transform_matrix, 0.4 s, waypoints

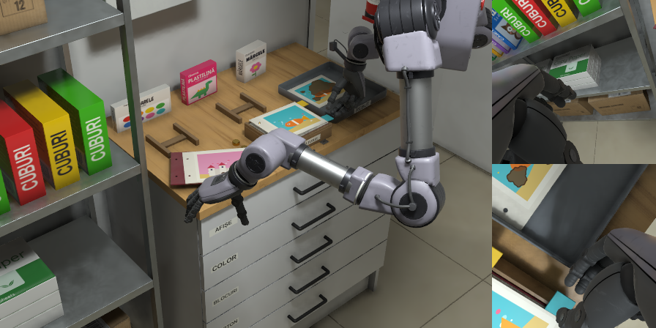R 267 -343 70, 41 63 -65, -35 -55 -76, 25, tips 15 27 124, 22 67 125, 5 67 125, -11 40 66, -27 37 60. L 381 347 179, 0 0 -100, -100 0 0, 96, tips 15 12 123, 26 -105 124, 5 -106 125, -16 -106 122, -40 -102 103. Base. Camera -60 1516 1239, 25 -77 -59, -95 -31 0
right matrix: 0.840 -0.354 0.411 0.267 -0.543 -0.550 0.634 -0.343 0.002 -0.756 -0.654 0.070; gripper: 0.025; thumb: 0.015 0.027 0.124; index: 0.022 0.067 0.125; middle: 0.005 0.067 0.125; ring: -0.011 0.040 0.066; little: -0.027 0.037 0.060
left matrix: 0.000 -1.000 -0.001 0.381 -1.000 0.000 -0.002 0.347 0.002 0.001 -1.000 0.179; gripper: 0.096; thumb: 0.015 0.012 0.123; index: 0.026 -0.105 0.124; middle: 0.005 -0.106 0.125; ring: -0.016 -0.106 0.122; little: -0.040 -0.102 0.103
base: 0.000 0.000 0.000

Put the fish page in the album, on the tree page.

right matrix: 0.832 -0.238 0.501 0.263 -0.555 -0.350 0.755 -0.350 -0.004 -0.906 -0.423 0.102; gripper: 0.019; thumb: 0.015 0.032 0.123; index: 0.022 0.064 0.125; middle: 0.005 0.064 0.124; ring: -0.011 0.040 0.065; little: -0.027 0.037 0.059
left matrix: 0.000 -1.000 0.000 0.381 -1.000 0.000 0.000 0.348 0.000 0.000 -1.000 0.179
